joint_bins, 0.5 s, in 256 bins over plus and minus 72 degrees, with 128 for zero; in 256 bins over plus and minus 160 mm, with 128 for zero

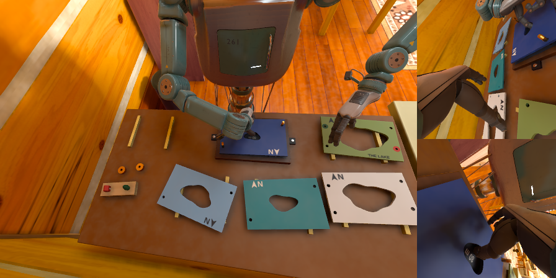R joints 55 7 -67 77 93 -94 -124, 336 48 33, -2 42 -90, -100 1 3, 39, tips 13 12 124, 15 87 125, 6 45 62. L joints 5 98 -29 132 16 -18 41, 415 327 139, 45 11 -89, -65 72 -24, 96, tips 15 12 123, 21 -106 124, 4 -106 125. Torso joints 377. Base. Camera 745 -11 722, -44 -16 -89, -11 99 -12

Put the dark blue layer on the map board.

137 131 127 139 138 127 140 123 129 124 128 128 130 128 128 127 132 129 129 127 128 128 128 129 255 128 128 128 128 128 128 128 128 128 127 128 128 128
